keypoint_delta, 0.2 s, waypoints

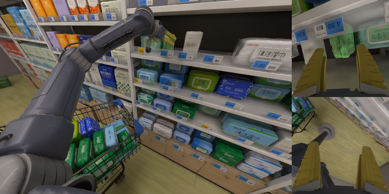R 414 -12 265, 0 100 0, 100 0 0, 110. L 124 78 701, 58 37 73, -76 -8 65, 89. Camera 1500, 0 60 80, 100 0 0

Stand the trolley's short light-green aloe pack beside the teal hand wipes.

R500500500 L455461445482520504510518479
